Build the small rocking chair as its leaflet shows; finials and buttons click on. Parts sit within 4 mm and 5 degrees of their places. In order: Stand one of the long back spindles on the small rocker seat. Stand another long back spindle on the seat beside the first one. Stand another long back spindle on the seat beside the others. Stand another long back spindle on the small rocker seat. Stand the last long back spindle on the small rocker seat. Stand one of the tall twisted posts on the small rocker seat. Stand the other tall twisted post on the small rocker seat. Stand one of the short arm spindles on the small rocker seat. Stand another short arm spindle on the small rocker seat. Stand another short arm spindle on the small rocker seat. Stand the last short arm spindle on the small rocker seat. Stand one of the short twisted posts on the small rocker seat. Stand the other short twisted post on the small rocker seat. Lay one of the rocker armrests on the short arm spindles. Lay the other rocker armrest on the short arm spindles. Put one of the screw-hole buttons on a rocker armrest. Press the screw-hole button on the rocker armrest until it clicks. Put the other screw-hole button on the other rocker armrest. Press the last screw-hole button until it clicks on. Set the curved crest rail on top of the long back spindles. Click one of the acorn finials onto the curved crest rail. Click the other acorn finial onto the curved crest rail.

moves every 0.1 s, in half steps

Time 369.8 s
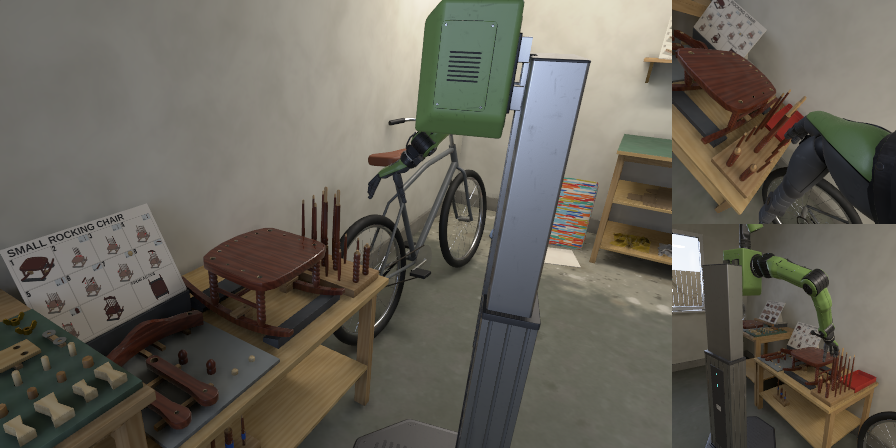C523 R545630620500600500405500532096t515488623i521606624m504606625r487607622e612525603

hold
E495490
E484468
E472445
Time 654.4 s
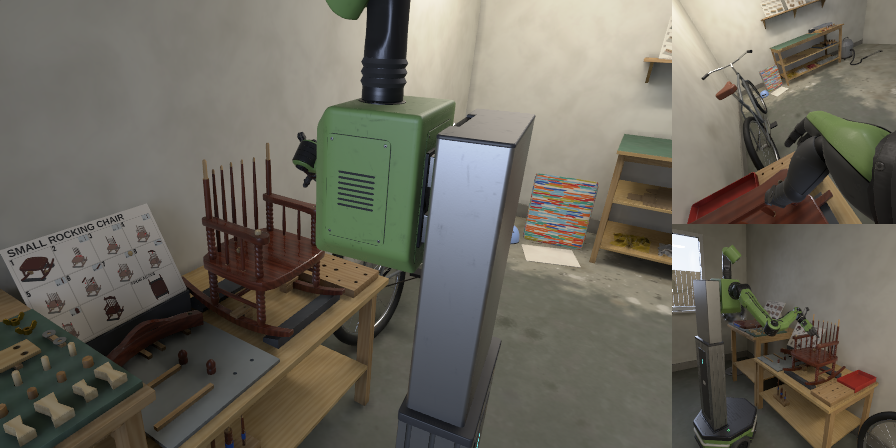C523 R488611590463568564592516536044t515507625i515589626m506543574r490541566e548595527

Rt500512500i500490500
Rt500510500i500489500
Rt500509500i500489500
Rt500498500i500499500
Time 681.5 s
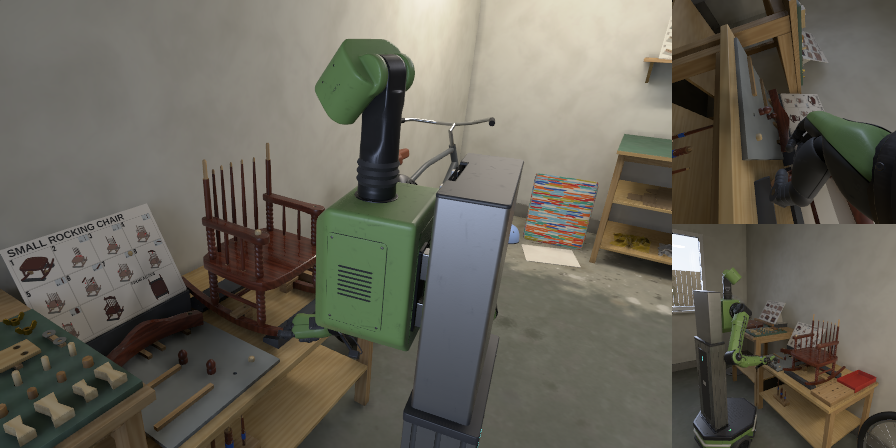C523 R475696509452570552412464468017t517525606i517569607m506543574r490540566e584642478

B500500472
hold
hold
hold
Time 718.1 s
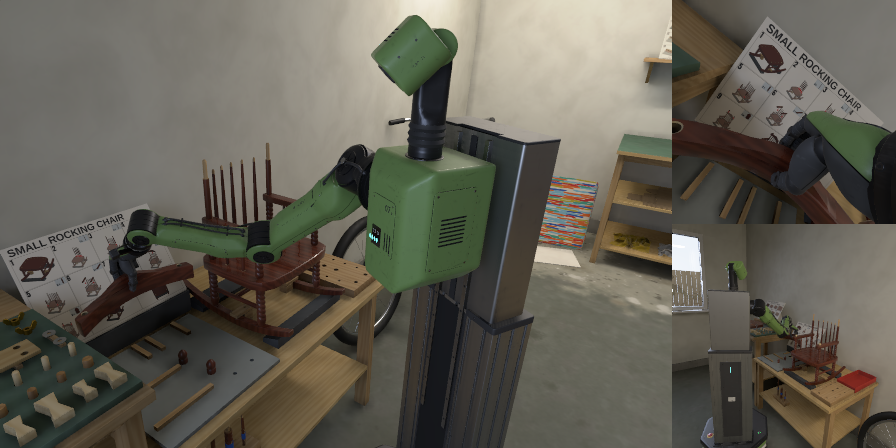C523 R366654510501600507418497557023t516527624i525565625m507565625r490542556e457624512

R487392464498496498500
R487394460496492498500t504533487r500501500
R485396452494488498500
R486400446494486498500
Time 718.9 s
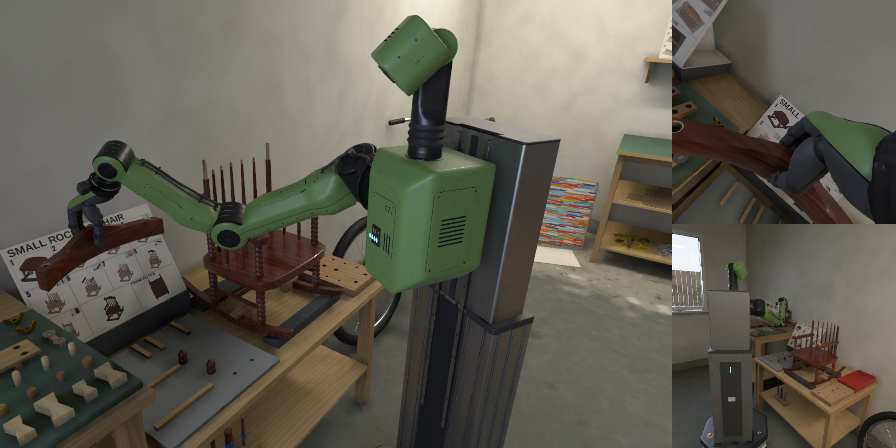C523 R361612487502600500408502538023t516527624i525565625m507565625r490543556e441607497

R494408432494476500500
R496408432496474500500
R500410430498470500500
R502410430498470502500
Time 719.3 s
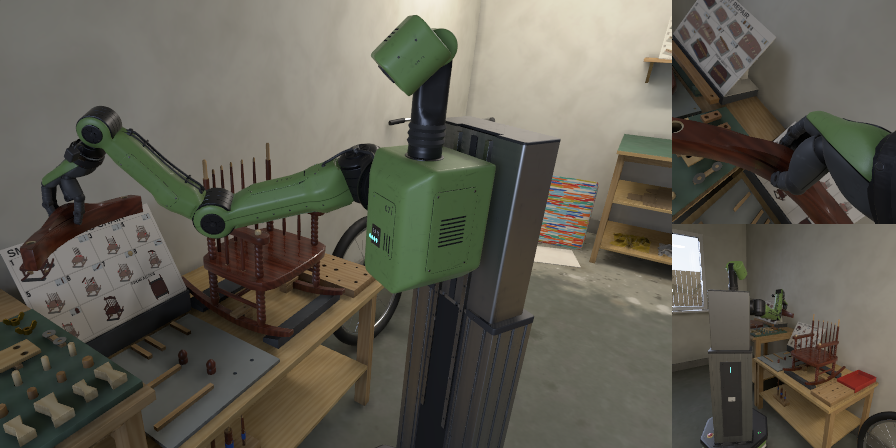C523 R360593473502600498402502518023t516527624i525565625m507565625r490543556e436594486

R504410428498468500500
R506410426500466500500
R508412428502464502500
R510416430504466502500
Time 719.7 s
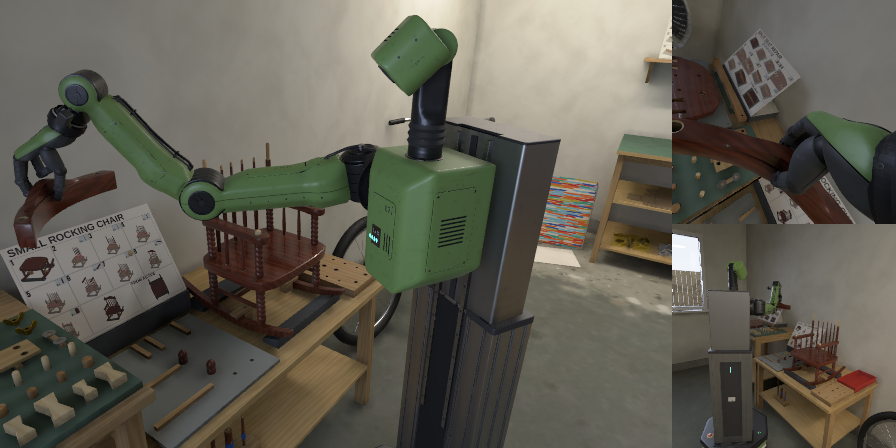C523 R361574458502600500400502493023t516527624i525565625m507565625r490543556e433579475

R512428442504470500500
R509448456504478500500t505533486m499485494
R505472478502488502500
hold
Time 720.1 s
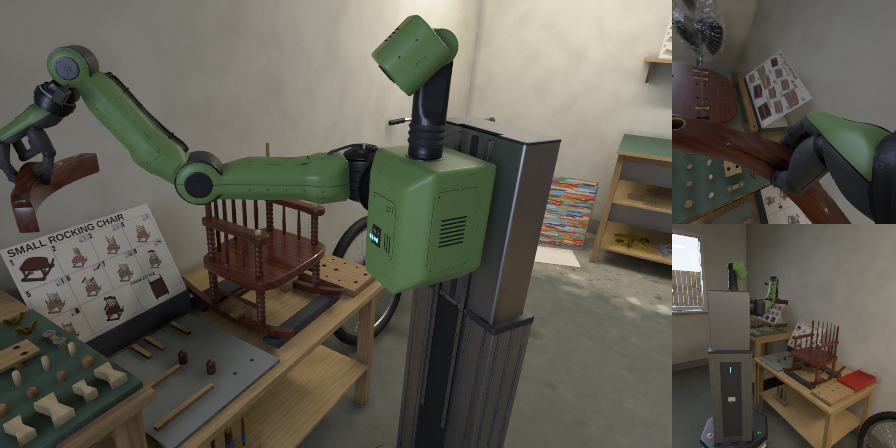C523 R363566450501600502402502480023t517527624i525565625m507565625r490543556e434569469

R500498500
hold
hold
hold
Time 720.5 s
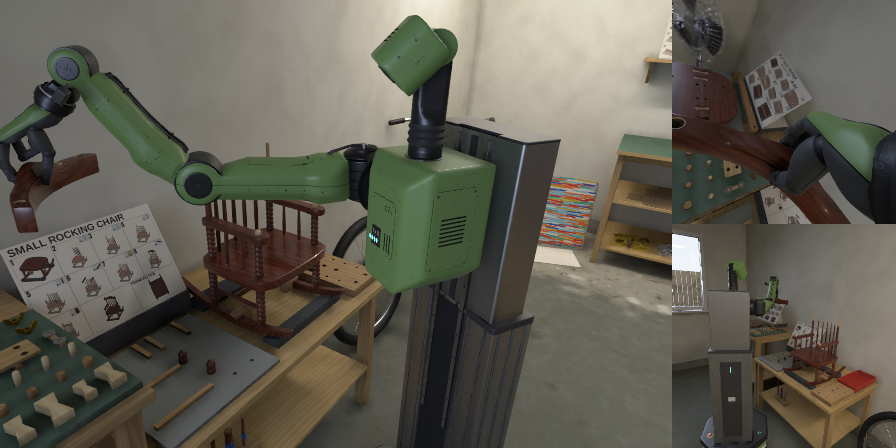C523 R362566450501600502402501480023t517527624i525565625m507565625r490543556e434569469

R502496500
R502496500
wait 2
B499500496
R502498500 B496500486
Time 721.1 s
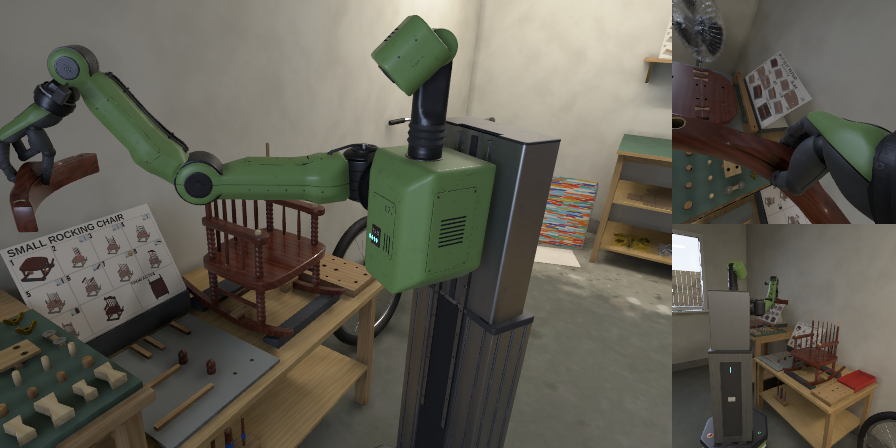C523 R362565450501600502402501480023t517527624i525565625m507565625r490543556e434569469

B491500471
R504496506 B487501456
R506494508 B483501444
B481501436
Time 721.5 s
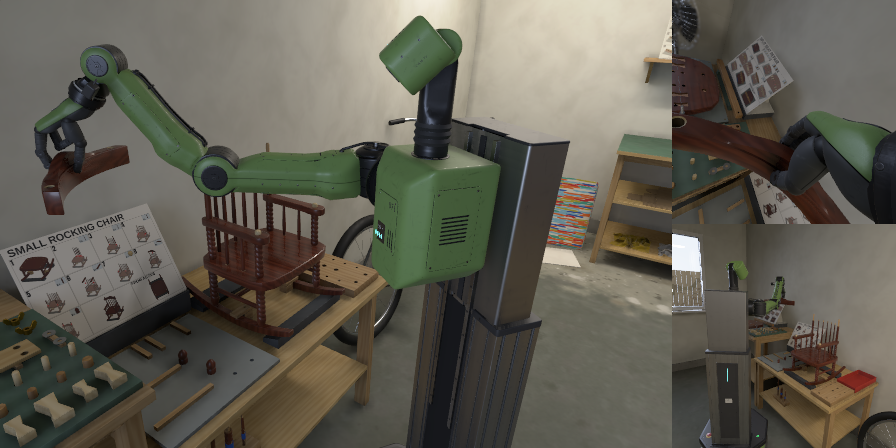C523 R368566476501600502400501492023t518527624i525565625m507565625r490543556e441569486

R502496502 B479501430
R502496500500502498500t502533486i496483494 B478502426
B478502427
R504496501500500500500 B479501432
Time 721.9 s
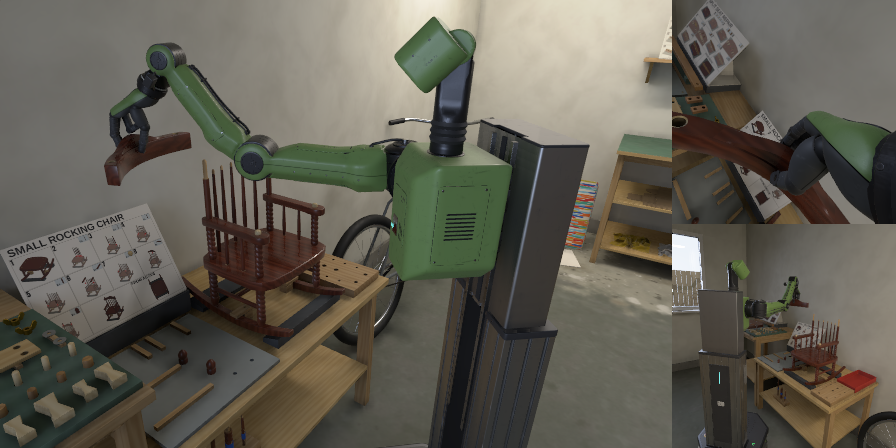C523 R385565519502600501401502514023t517527624i523566625m507565625r490543556e459568512

B481501441
B484501449
R500500496 B489501462
R498500496 B493500477
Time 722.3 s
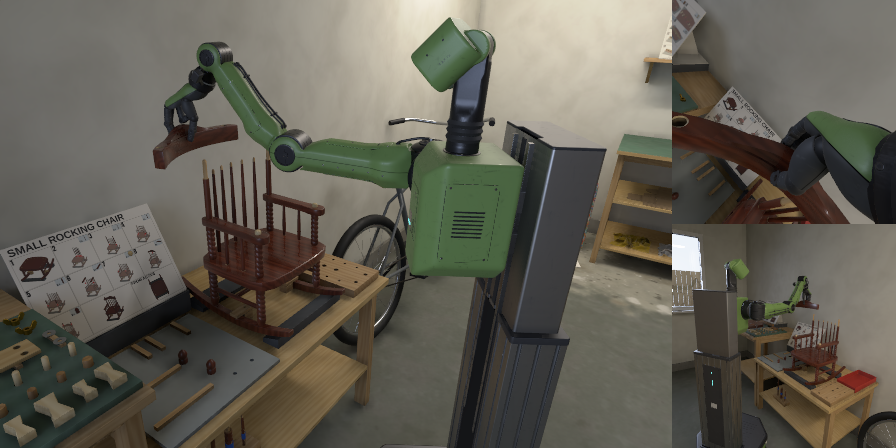C523 R403565546502600501404502529023t517527624i523566625m507565625r490543556e474568529

B497500490
R497500495 B502500490
B506500479
B509500462
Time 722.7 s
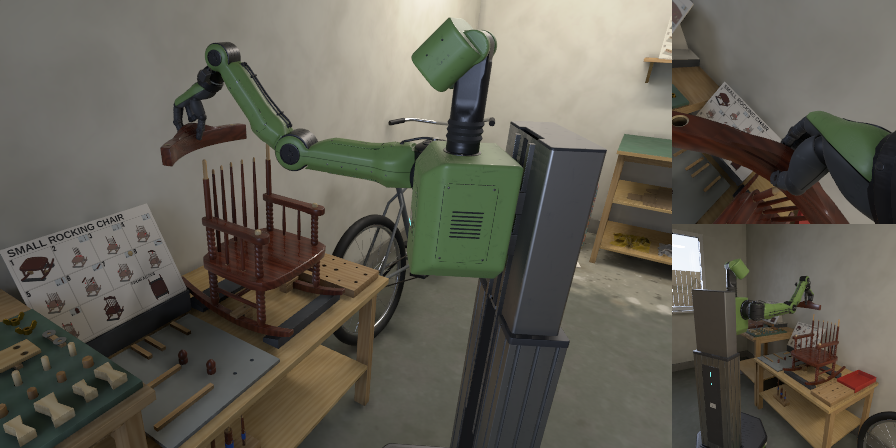C523 R406565552502600501406502533023t517527624i523566625m507565625r490543556e477569533

R502498508 B512500449
B514499439
R501496502 B516499431
R502498499 B517499426
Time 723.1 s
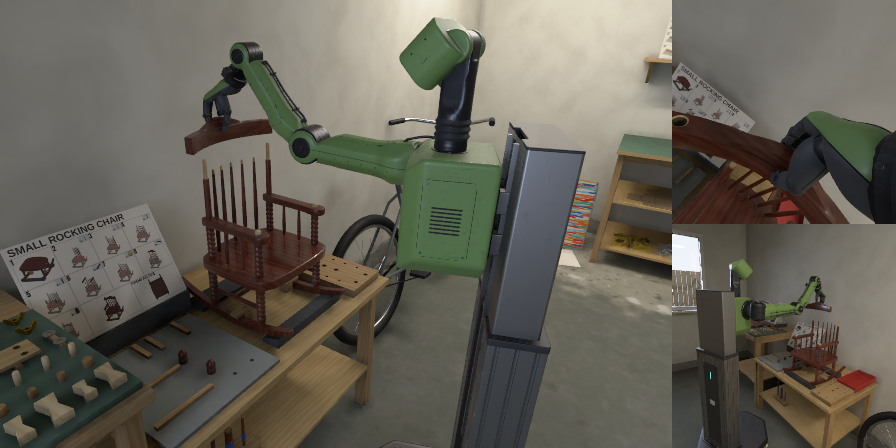C523 R419565582503600501413502549023t517527624i523566625m507565625r490543556e485568549

B518499426
R503498500t501533487 B517499429
B515499434
B513499442
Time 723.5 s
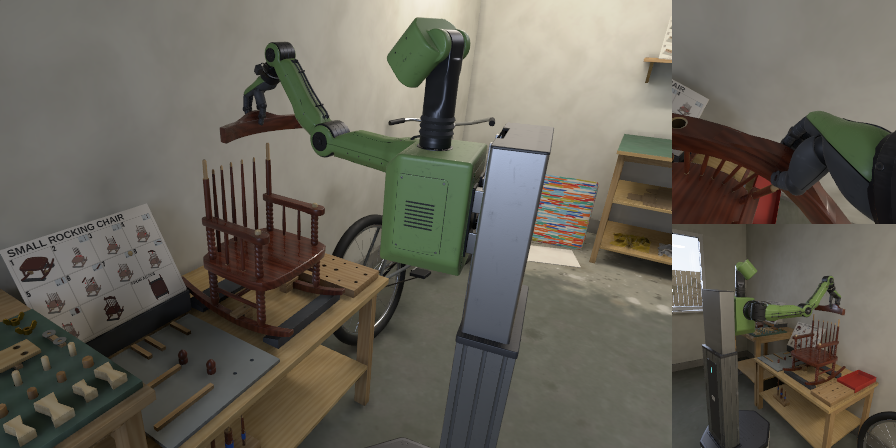C523 R441566613503600500425502566023t516527624i523565625m507565625r490543556e499568567

B511500454
R501498496 B508500468
R498498496 B504500483
R499498494
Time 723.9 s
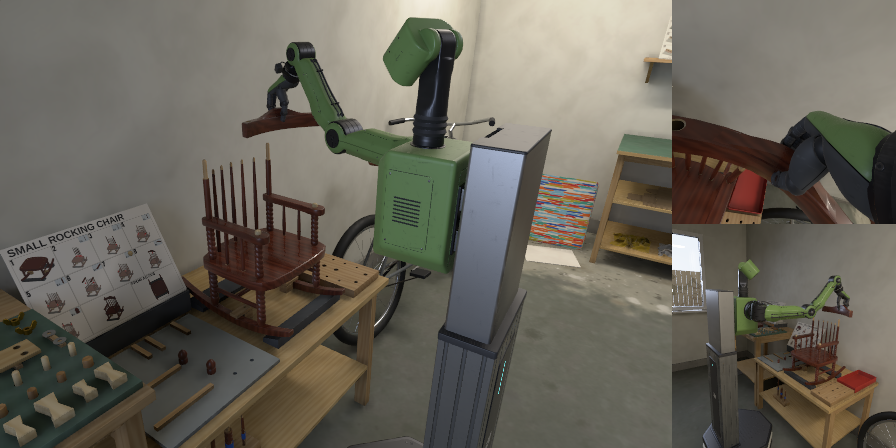C523 R453566626503600500432502574023t515527624i523565625m507565625r490543556e506568574

R499496494i499484495
hold
hold
hold
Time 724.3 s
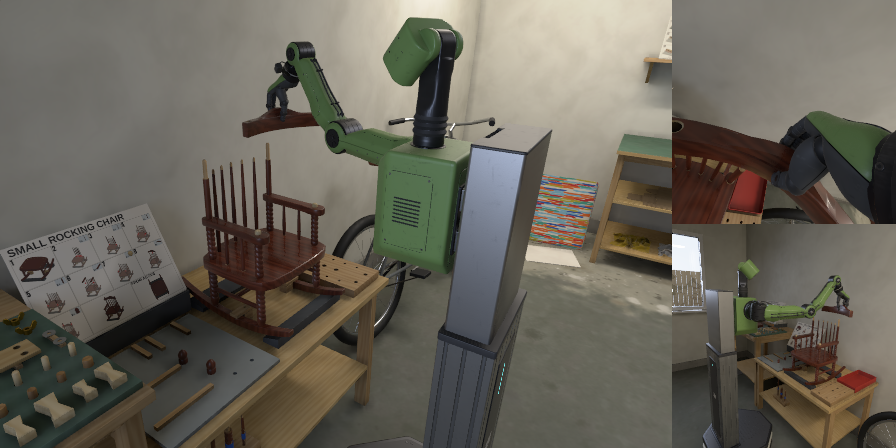C523 R453565625502600500432502574023t515527624i525565625m507566625r490543556e506568574

R503498499
hold
hold
hold
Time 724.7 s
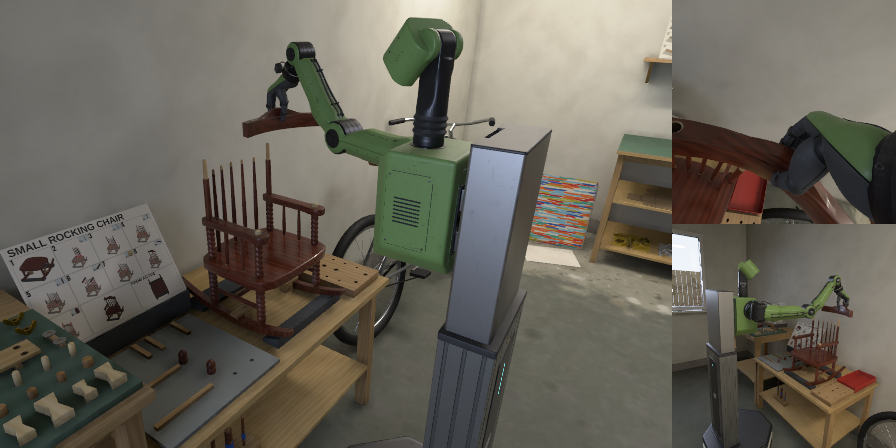C523 R453565625502600500432502574023t515527624i525565625m507566625r490543556e506568574

R481494481500494500500
R460492462500490500500t504533487
R441490443499486502500
R431490434499482502500
